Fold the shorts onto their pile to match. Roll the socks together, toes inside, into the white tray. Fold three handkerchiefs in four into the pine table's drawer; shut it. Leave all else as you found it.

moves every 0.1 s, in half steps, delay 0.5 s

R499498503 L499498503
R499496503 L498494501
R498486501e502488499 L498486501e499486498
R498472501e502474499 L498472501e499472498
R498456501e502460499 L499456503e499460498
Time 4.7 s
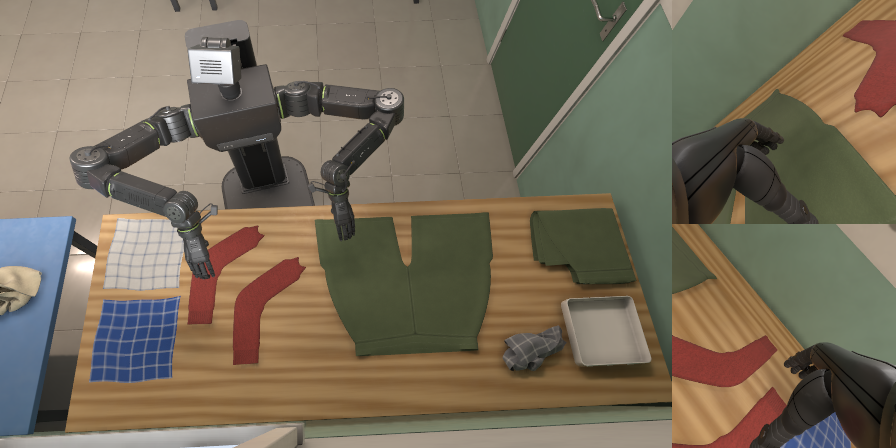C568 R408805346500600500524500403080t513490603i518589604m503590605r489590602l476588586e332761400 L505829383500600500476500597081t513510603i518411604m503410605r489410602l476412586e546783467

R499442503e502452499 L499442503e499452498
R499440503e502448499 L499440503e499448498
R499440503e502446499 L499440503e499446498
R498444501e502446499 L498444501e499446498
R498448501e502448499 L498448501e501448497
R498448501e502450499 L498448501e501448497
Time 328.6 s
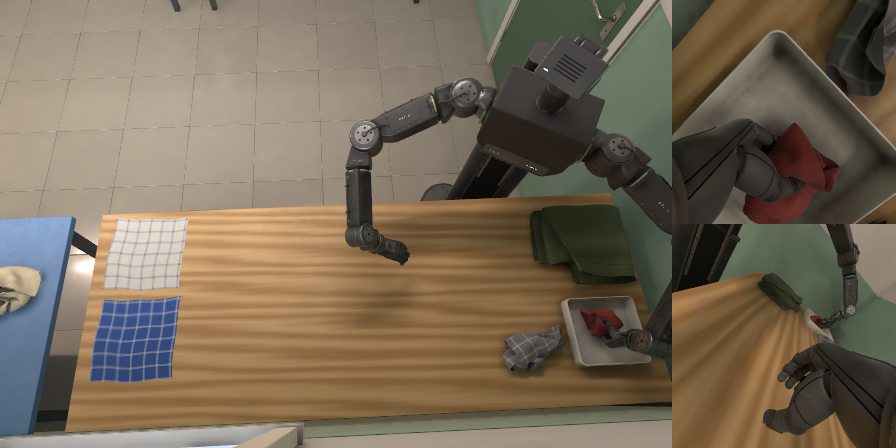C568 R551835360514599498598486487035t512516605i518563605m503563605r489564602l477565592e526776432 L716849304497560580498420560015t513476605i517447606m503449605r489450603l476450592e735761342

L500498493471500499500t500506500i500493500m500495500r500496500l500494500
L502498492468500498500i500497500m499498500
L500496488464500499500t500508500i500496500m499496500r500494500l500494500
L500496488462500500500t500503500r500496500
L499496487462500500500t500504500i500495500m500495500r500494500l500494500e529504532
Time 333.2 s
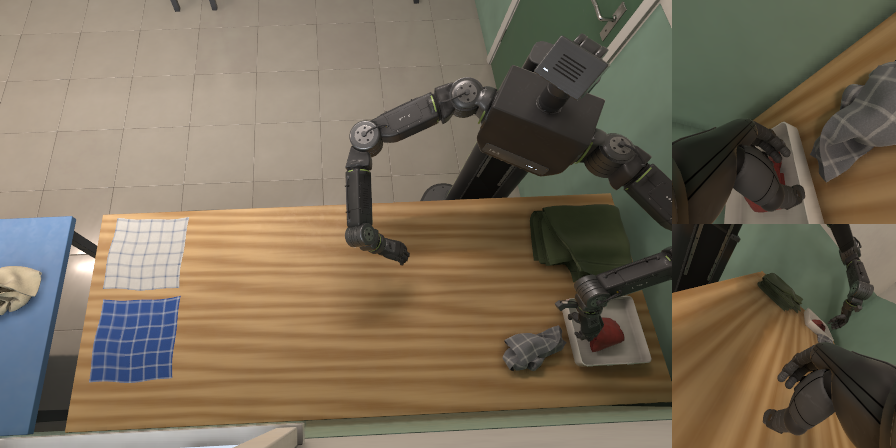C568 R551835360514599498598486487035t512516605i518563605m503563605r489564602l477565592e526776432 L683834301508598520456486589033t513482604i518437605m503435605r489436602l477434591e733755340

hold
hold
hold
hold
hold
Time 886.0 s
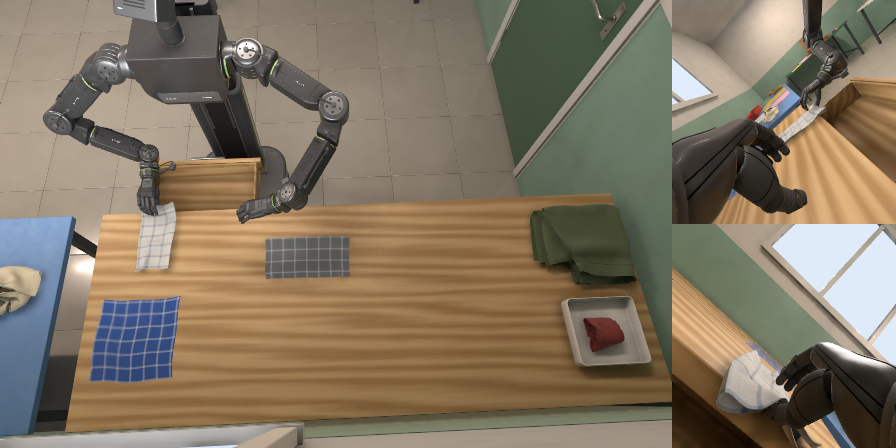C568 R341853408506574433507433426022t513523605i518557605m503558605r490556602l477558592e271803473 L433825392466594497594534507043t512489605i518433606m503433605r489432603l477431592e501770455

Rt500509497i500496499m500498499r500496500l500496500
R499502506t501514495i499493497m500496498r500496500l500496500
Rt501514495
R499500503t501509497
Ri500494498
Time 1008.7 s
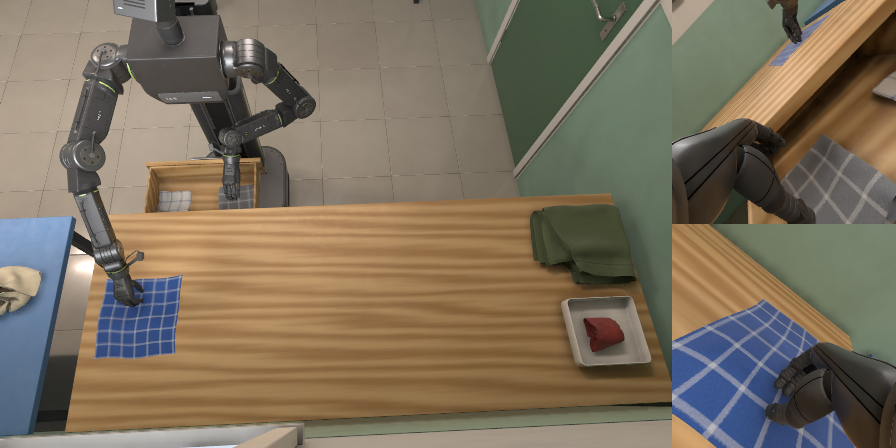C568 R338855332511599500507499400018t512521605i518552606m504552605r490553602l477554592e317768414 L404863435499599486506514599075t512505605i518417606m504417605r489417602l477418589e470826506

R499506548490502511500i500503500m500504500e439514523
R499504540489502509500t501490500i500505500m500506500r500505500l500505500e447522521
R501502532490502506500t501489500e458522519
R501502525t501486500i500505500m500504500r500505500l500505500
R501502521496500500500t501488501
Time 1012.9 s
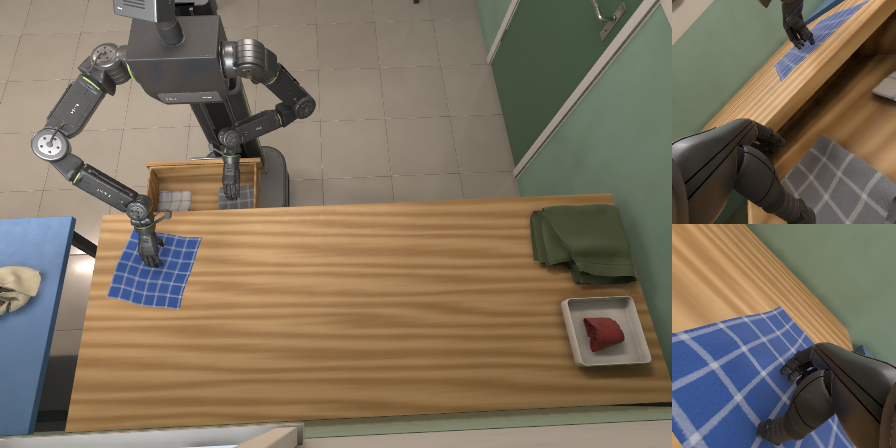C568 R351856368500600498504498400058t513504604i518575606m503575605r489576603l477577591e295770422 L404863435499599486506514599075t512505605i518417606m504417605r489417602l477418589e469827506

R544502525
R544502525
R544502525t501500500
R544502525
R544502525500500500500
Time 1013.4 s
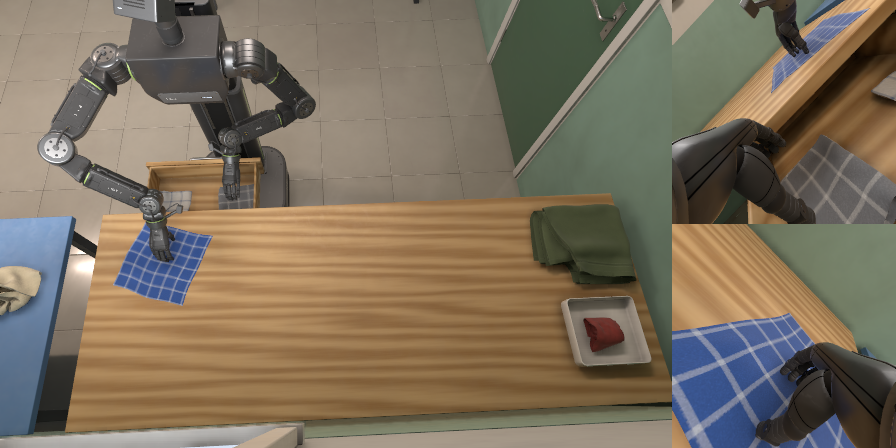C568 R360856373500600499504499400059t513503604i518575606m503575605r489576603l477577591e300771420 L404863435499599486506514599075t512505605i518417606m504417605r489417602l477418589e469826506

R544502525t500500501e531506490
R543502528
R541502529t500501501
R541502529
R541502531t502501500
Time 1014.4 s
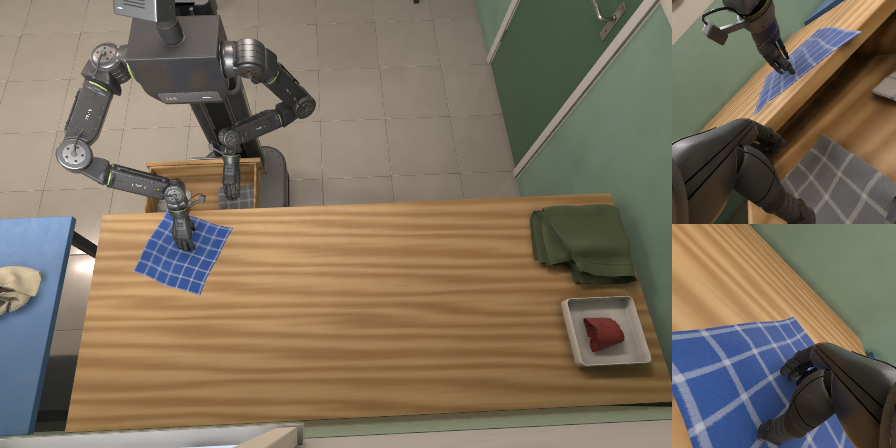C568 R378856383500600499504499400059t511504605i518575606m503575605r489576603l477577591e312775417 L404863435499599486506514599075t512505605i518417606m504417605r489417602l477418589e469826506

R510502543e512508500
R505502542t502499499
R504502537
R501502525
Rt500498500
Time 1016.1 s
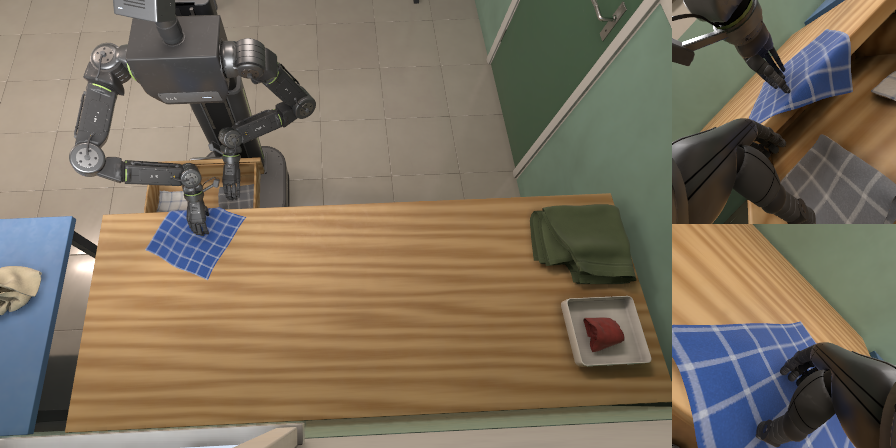C568 R386856397500600499504499400059t513503604i518575606m503576605r489576603l477577591e317778416 L404863435499599486506514599075t512505605i518417606m504417605r489417602l477418589e470826506

R506504501502484499500t501515499i500492500m500496500r500496500
R506504501502484499500t500510499i500492500m500495500r500495500l500497500
R506504501501486502500i500492500m500494500r500493500l500494500
R506504501501484502500t500501500m500495500r500492500l500493500e501490497
R506504501501484502500t500499500i501494500m500496500r500493500l500493500
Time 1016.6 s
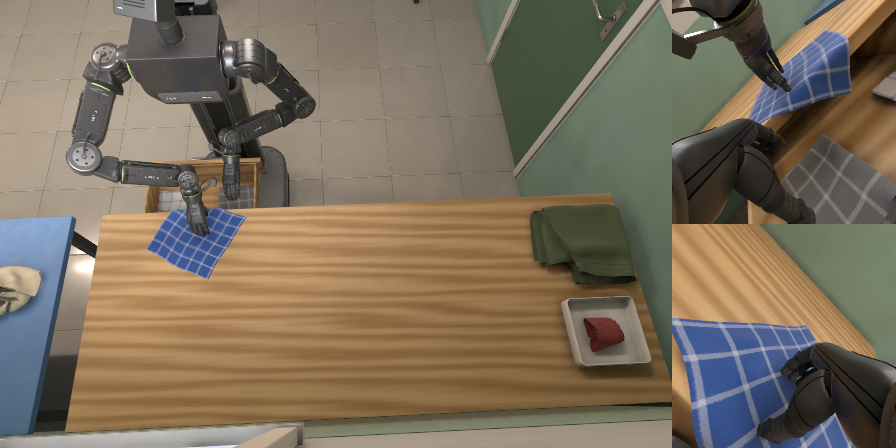C568 R387856396500600501516501401053t513508605i517574605m503573605r489572603l477572592e316777416 L404863435499599486506514599075t512505605i518417606m504417605r489417602l477418589e469826506

R505504504503482501500m500497500r500495500l500495500
R505504504503482501500m500497500r500496500l500496500
R505504504503482501500
R505504504502480499500t500499500r500498500l500498500
R504504507500480500500
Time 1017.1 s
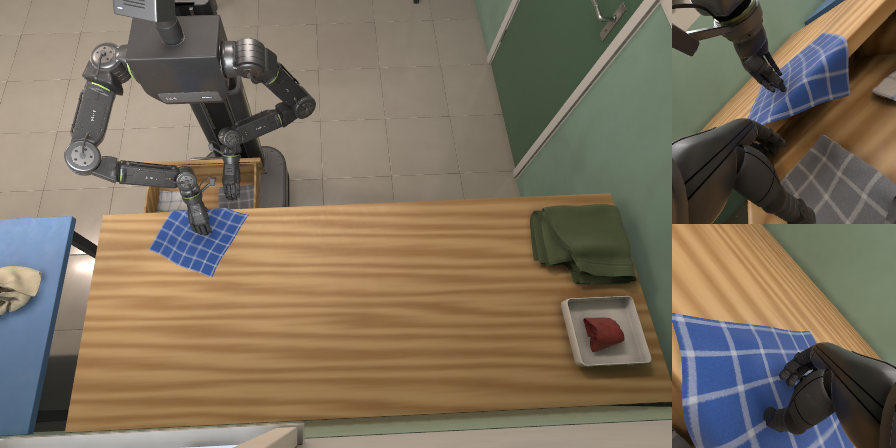C568 R388856396500600501527501404036t513517604i517566605m503566605r489563603l477564592e315775416 L404863435499599486506514599075t512505605i518417606m504417605r489417602l477418589e469826506

R504504507501480502500
R504504507501482502500r500499500
R504504507503484501500e501488497
R503504505503486501500
R503504505503488501500
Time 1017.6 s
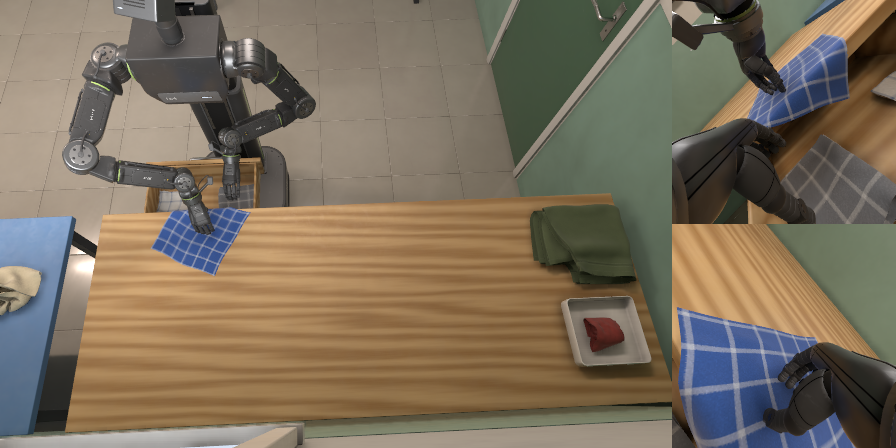C568 R389856396500600501538501407034t513516604i517563605m503563605r489559603l477560592e315774416 L404863435499599486506514599075t512505605i518417606m504417605r489417602l477418589e469826506

hold
hold
hold
hold
hold
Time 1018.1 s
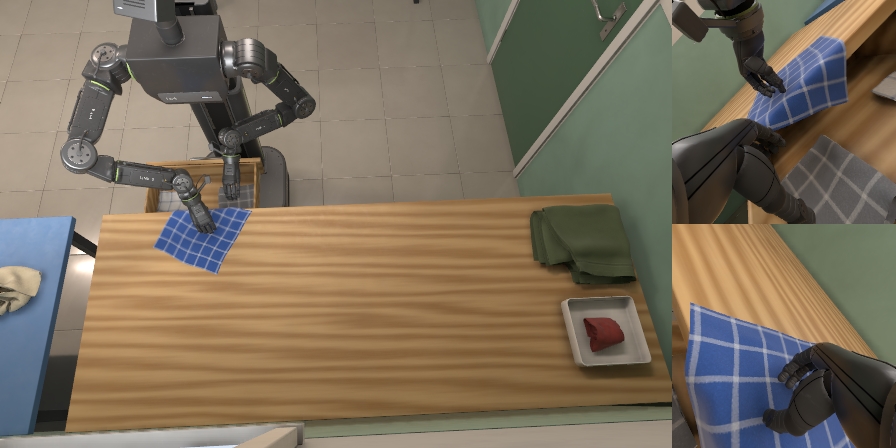C568 R390856397499600501548501413035t513516604i517563605m503563605r489558603l477560592e314772415 L404863435499599486506514599075t512505605i518417606m504417605r489417602l477418589e469826506

R498506504501502502500
Rt500499500r500502500l500502500
R499506506501504502500t500497501i500503501m500502501r500506500l500506500
R497508507501504502500m500503501r500509500l500508500
R496508505503506501500t500495500i500506500m500506500r500510500l500508500
R497508502503508501500t500499500i501504500m500504500r500504500l500504500
R497508502503508501500t500495500i501509500m501509500r500506500l500506500
R497508499501508502500t500499500i500507501m500506501r500501500l500502500
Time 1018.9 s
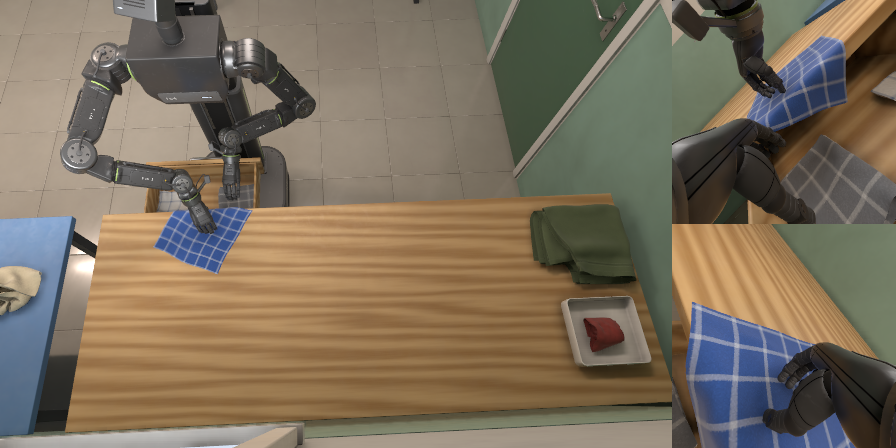C568 R390856397499600501550502413035t513516604i517563605m503563605r489558603l477560592e314772415 L404863435499599486506514599075t512505605i518417606m504417605r489417602l477418589e469826506

R497508499501508502500t500494500i500513500m500511501r500506499l500503500
R497508499501508502500t500498500i500509500m500506501r500501499
R497508499t500493500i500514499m500511500r500506500l500506499
R497508499503506501500t500497500i500508500m500507501r500502500l500503499
R497508499503506501500t500493500i500512499m500511501r500506500l500505498
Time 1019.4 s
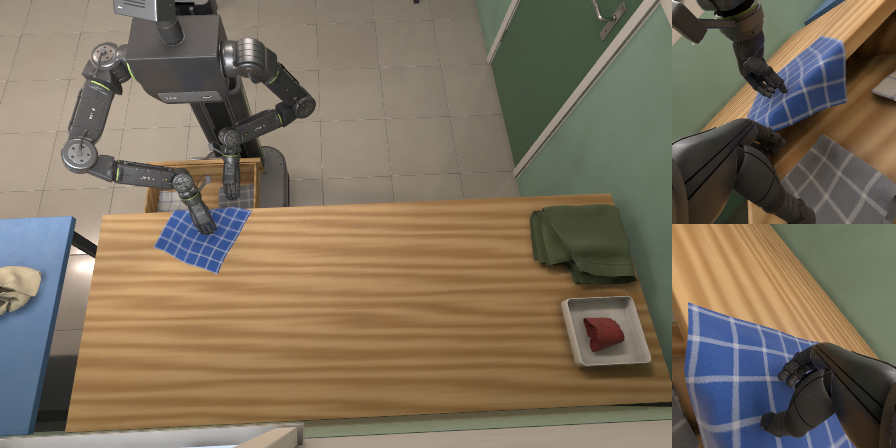C568 R390856397500600501546501411042t513511605i518565605m503567604r489568603l477570592e314773416 L404863435499599486506514599075t512505605i518417606m504417605r489417602l477418589e469826506

R498508501503506501500i500503500r500503500l500503499
R497508502501506502500t500491499m499513500r500506500l500506498
R498508501501506502500i500497501m499513501l499506498
R498508501503506501500t500494500i500499501m499514500r500505500l500505498
R498506501504506502500t500497500
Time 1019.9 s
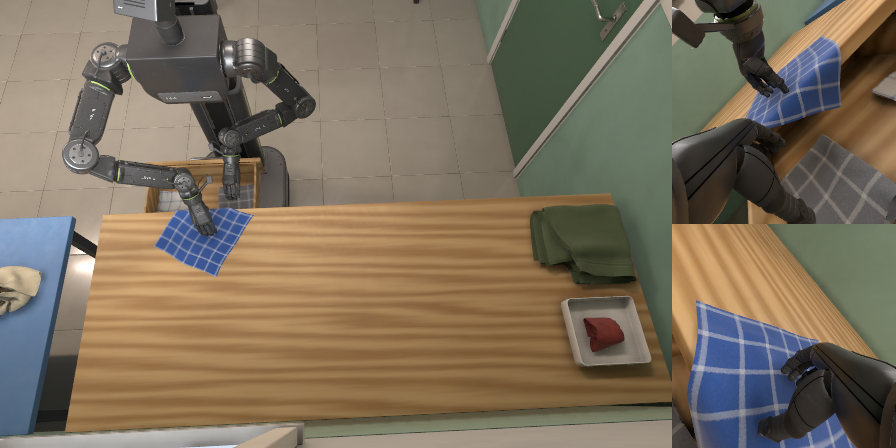C568 R390856396500600501542501409059t513506605i518580605m504576604r489574602l477576591e315774416 L404863435499599486506514599075t512505605i518417606m504417605r489417602l477418589e469826506

Rt500497500i500503500m499510500r500505500l500504498
R498508501503504501500t500497500i500503500m499509500r500505500l500504498
R498508501503506501500t500496499i500504499r500505500
R498508501503508501500t500497499i500503499r500504500l500503498
R497508502503508501500t501496499i500502499r500503500l500503498
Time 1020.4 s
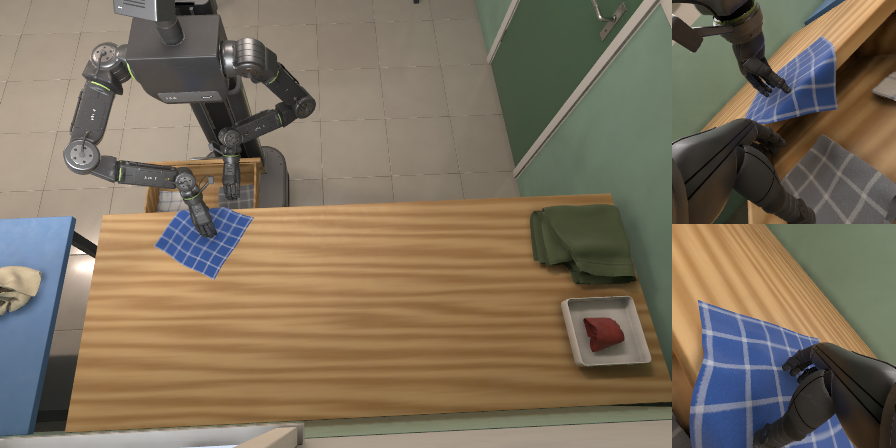C568 R390856396500600500537500407076t513496604i518583605m503586605r489581602l477581589e315775416 L404863435499599486506514599075t512505605i518417606m504417605r489417602l477418589e469826506

R497508502503508501500t501496499i500503499m500501500
R497508502500506500500m499499501
R498508504497504499500i500503499m499497501e507506500
R498508504497502499500m499495501l499502499
Ri500499500m499494501
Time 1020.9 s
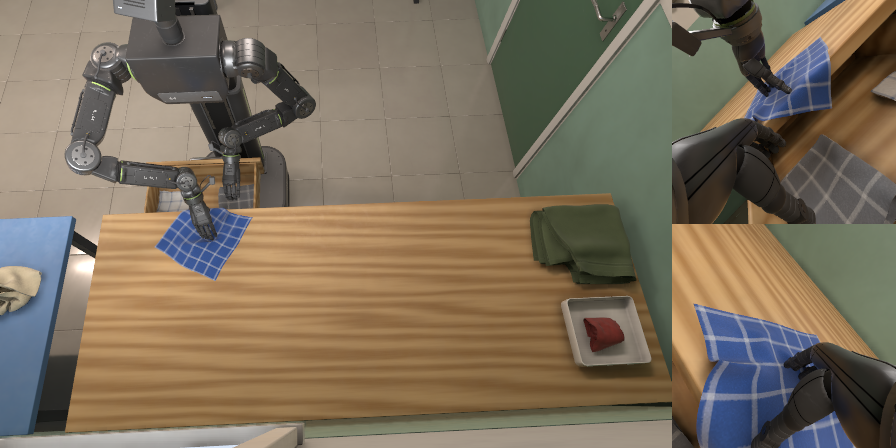C568 R390856396500600500534500406080t512492604i518588605m503596604r489588602l477586587e316775416 L404863435499599486506514599075t512505605i518417606m504417605r489417602l477418589e469826506

Rm499494501
Rm500494501
Rt502501500m500493501
Rm500493502
Rt502502501m500493502
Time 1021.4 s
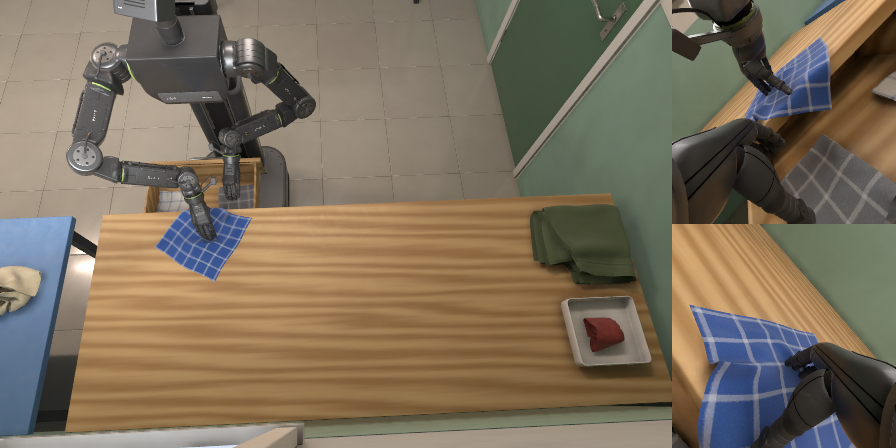C568 R390856396500600499530499405080t512488603i518591603m503595604r489590602l477586587e316776416 L404863435499599486506514599075t512505605i518417606m504417605r489417602l477418589e469826506

R498508504500500500500m500493502
Rt502503501m500492502
Rt502503501
hold
Rt502504502m500492502
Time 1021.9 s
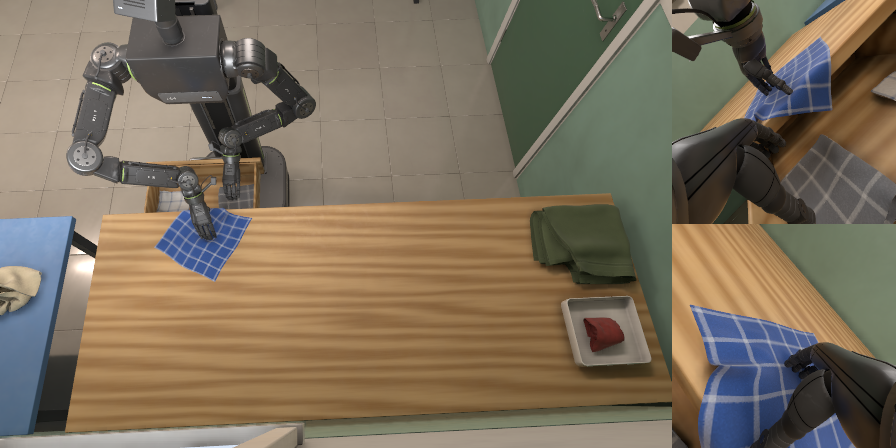C568 R390856396500600498530498405080t512487602i518590604m503593604r489590602l476588586e316776416 L404863435499599486506514599075t512505605i518417606m504417605r489417602l477418589e469826506

hold
Rt502505502m501492502
hold
Rm501492502
R498510504502496499500t502505502
R495510503502492499500
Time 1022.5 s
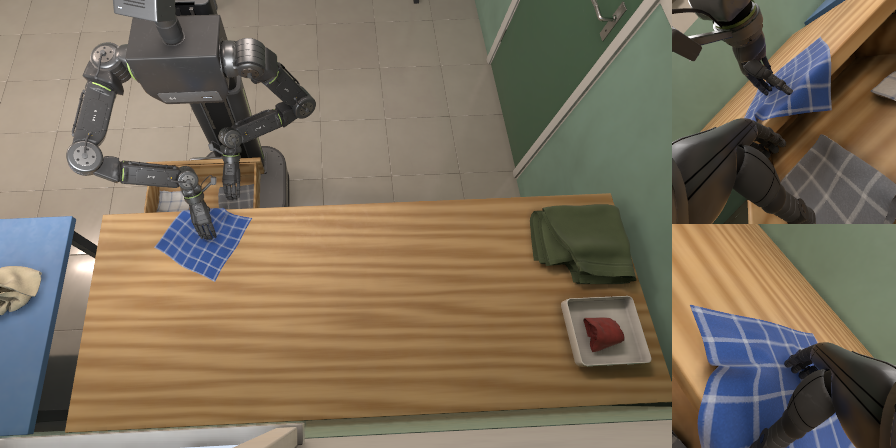C568 R390856396500600498530498405080t512488603i518590604m503591605r489590602l476588586e316776416 L404863435499599486506514599075t512505605i518417606m504417605r489417602l477418589e469826506

R492510502503488501500
R491510501503486501500t501506502m501492501
R491510501503482501500
R489510502503480501500t498506502
R489510502501480502500t497505501
R489510502501480502500t496505501
R490510499500480500500t495504501m501495501
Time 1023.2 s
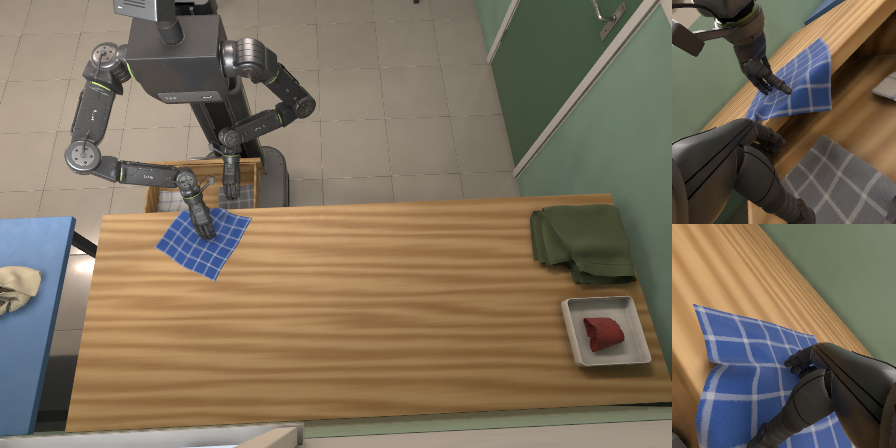C568 R390856396501600498534498406080t516489603i518590604m503590606r489590602l476588586e315775416 L404863435499599486506514599075t512505605i518417606m504417605r489417602l477418589e469826506

R491510501502480499500t495504501
R491510501503480501500t495503501m501496501e493488500
R491510501503480501500m501498501e493488500
R491510501501480502500t496503500e493488500
R493510500500480500500t497503500m501499501e496494500
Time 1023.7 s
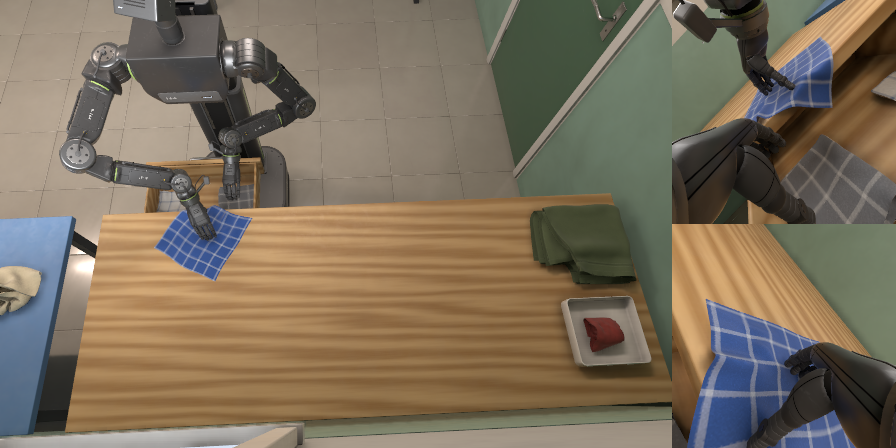C568 R388856395501600498548498412080t515491603i518590604m503587605r489590602l476588586e312773416 L404863435499599486506514599075t512505605i518417606m504417605r489417602l477418589e469826506

R493510500503480501500t497502500
R493510500503480501500m501500501
R493510500503480501500t499502500
R493510500503480501500t500501500m501501501
R496510500503480501500
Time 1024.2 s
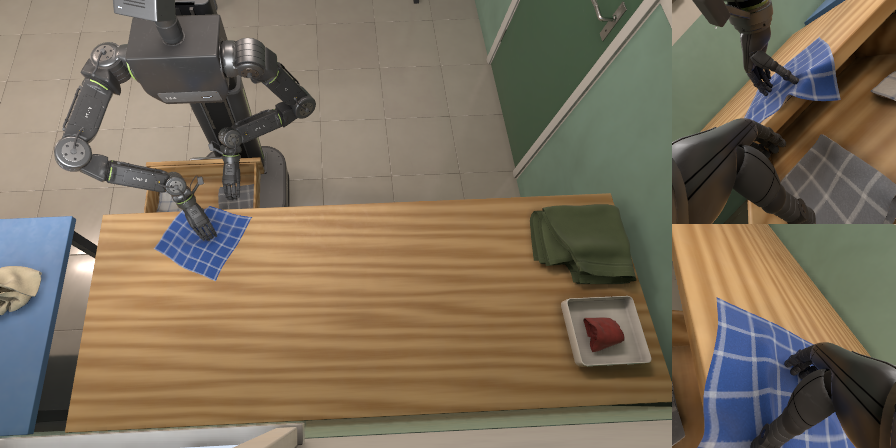C568 R387856395501600498558498419080t512491604i518590604m503587605r489590602l476588586e311770416 L404863435499599486506514599075t512505605i518417606m504417605r489417602l477418589e469826506

R496510500503480501500m502501501
R496510500503480501500t500501501m502501501
R496510500503482501500m502501501
R496510500503484501500m502501501
R496512500501486502500t499502500
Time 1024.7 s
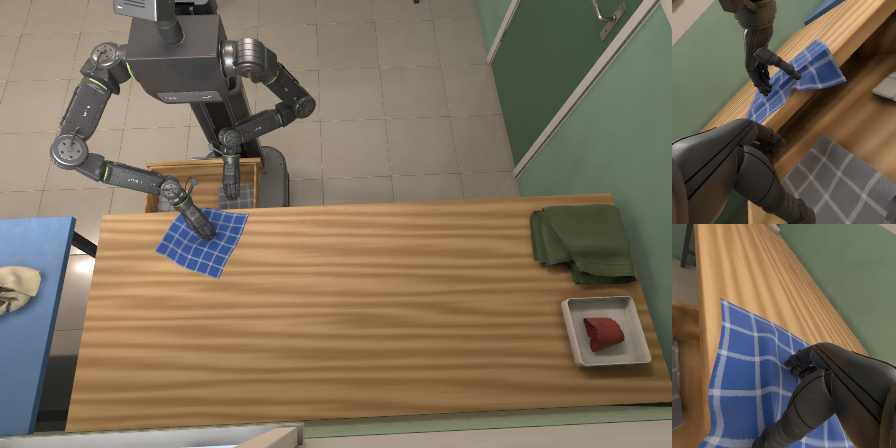C568 R386856394501600498569498428080t511491603i518590604m503588605r489590602l476588586e309768416 L404863435499599486506514599075t512505605i518417606m504417605r489417602l477418589e469826506

Rt499502500
Rm501500500
Rt498502500
hold
hold
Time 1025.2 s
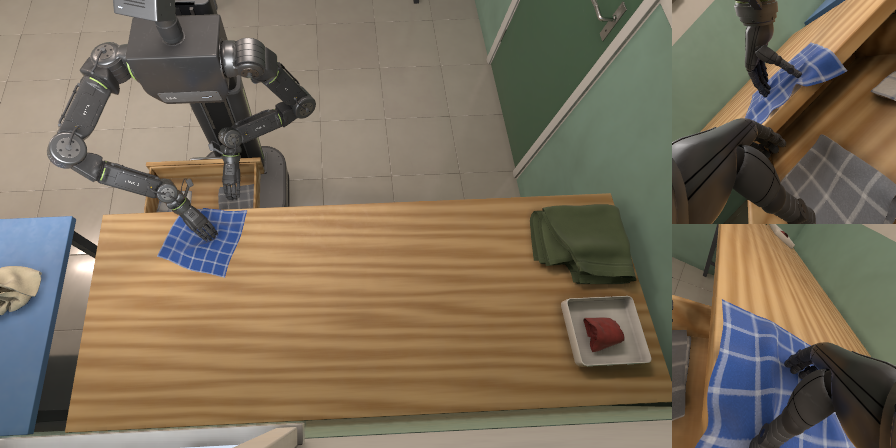C568 R386856394502600499577498437080t513491604i518590604m504590606r489590602l476588586e309765416 L404863435499599486506514599075t512505605i518417606m504417605r489417602l477418589e469826506

Rt498503501
Rm501499501
hold
Rt497504500
Rm501499501
Rt497503500
Rm501498501
Rt499502500
hold
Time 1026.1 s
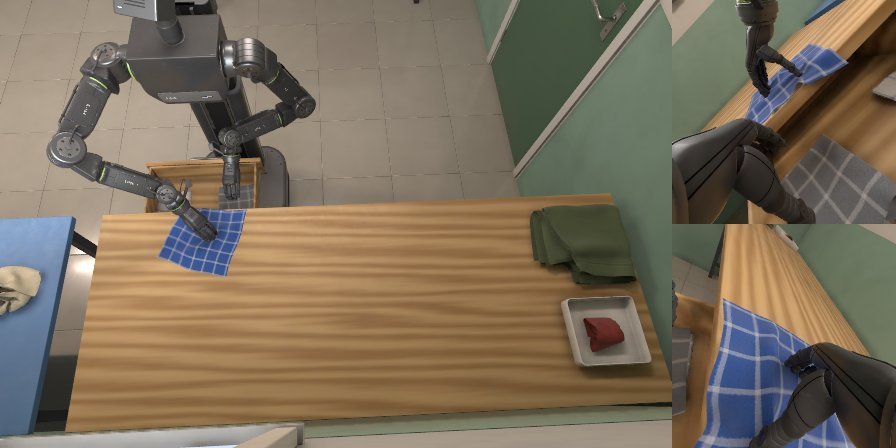C568 R385856393501600498579498439080t514490603i518590604m504590605r489590602l476588586e309765416 L404863435499599486506514599075t512505605i518417606m504417605r489417602l477418589e469826506

R499510503m500498501
hold
Rt500502501
Rm500497501
hold
Rt501502500
hold
Rt502502500
hold
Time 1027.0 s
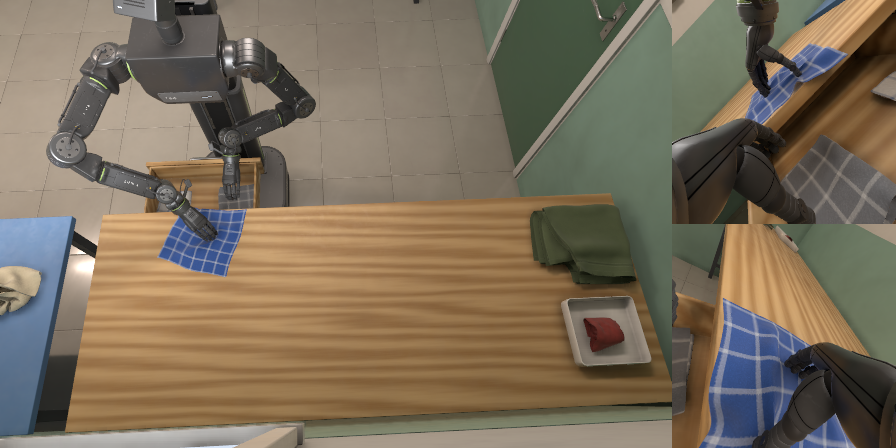C568 R385856393502600498579498439080t512492603i518590604m503590605r489590602l476588586e309765416 L404863435499599486506514599075t512505605i518417606m504417605r489417602l477418589e469826506

hold
Rt502502501
hold
hold
Rt502502500
hold
Rt503501500
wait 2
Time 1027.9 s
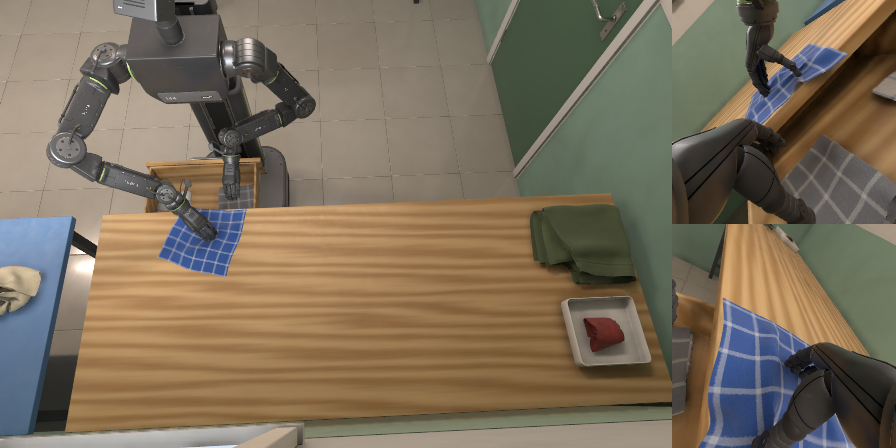C568 R385856393501600498579498439080t512492603i518590604m504590605r489590602l476588586e309765416 L404863435499599486506514599075t512505605i518417606m504417605r489417602l477418589e469826506

hold
hold
hold
hold
hold
Rm499497502
hold
hold
hold
hold
Rm500497501
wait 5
Rt501501501
hold
Rm500497500
Rt501501500
hold
hold
hold
hold
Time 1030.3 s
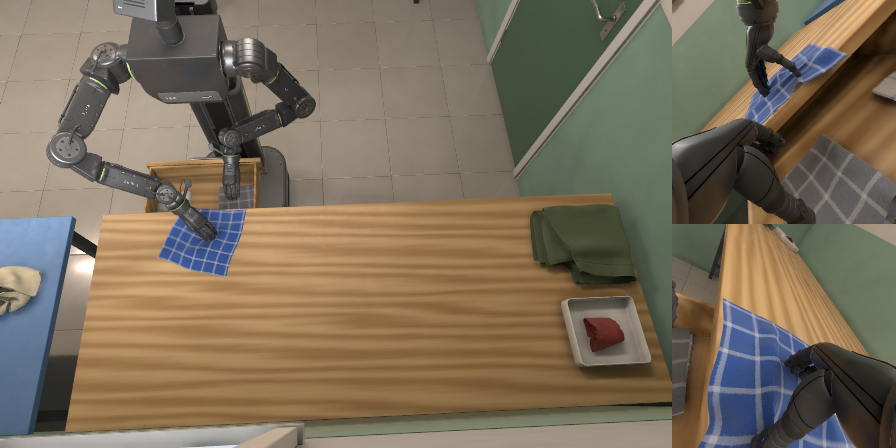C568 R386856393502600498579498439080t513492603i518590604m503589606r489590602l476588586e309765416 L404863435499599486506514599075t512505605i518417606m504417605r489417602l477418589e469826506

Rm500497502
hold
hold
hold
hold
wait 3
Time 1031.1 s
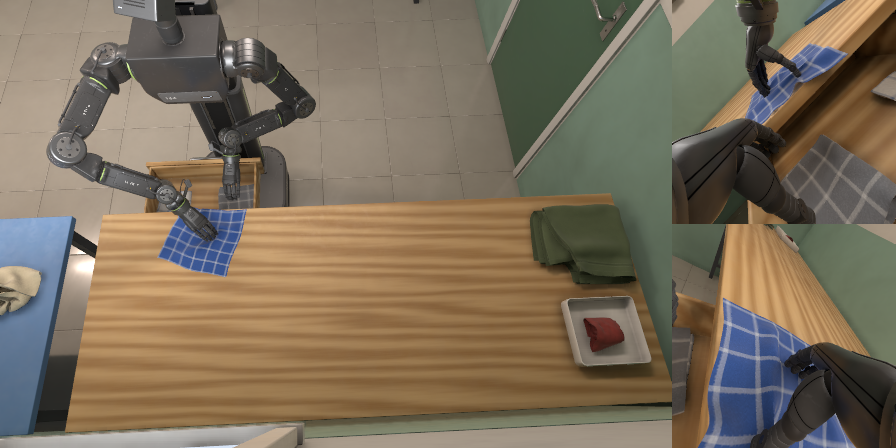C568 R386856393501600498579498439080t513492603i518590604m503590605r489590602l476588586e309765416 L404863435499599486506514599075t512505605i518417606m504417605r489417602l477418589e469826506

hold
Rt500501500
hold
hold
Rt500502501
Rm500497501
hold
Rt500501500
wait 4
Rt501502501
hold
hold
Rt501501500
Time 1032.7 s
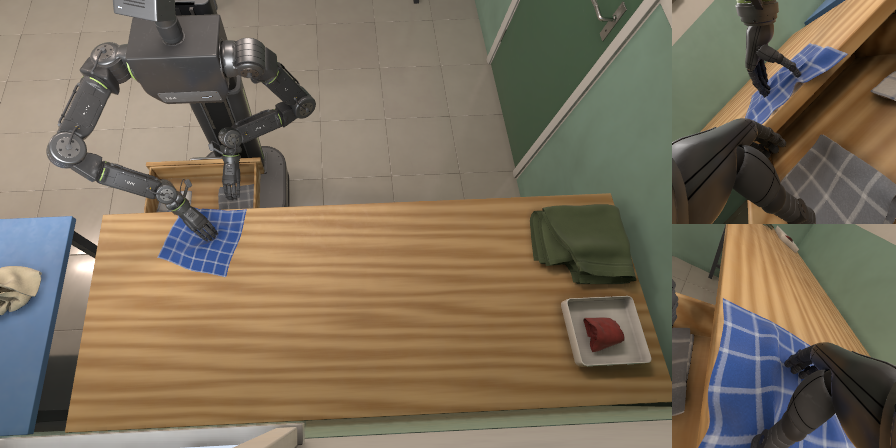C568 R386856393501600498579498439080t513492603i518590604m503590605r489590602l476588586e309765416 L404863435499599486506514599075t512505605i518417606m504417605r489417602l477418589e469826506

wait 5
Rt500502501
hold
hold
Rt500501500
hold
Rm500498502
hold
hold
hold
hold
Rm500497501
hold
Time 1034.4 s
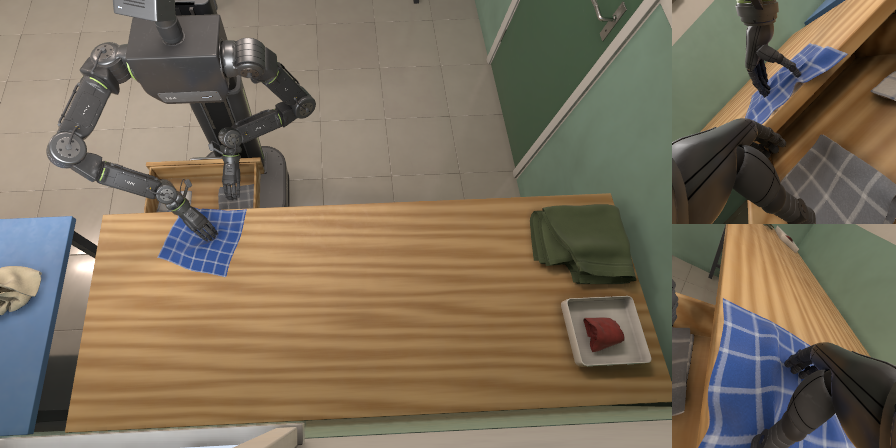C568 R385856393502600498579498439080t513493603i518590604m503590606r489590602l476588586e309765416 L404863435499599486506514599075t512505605i518417606m504417605r489417602l477418589e469826506

hold
Rm500498500
hold
hold
Rt501501501
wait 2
Rt501501500m501498501
hold
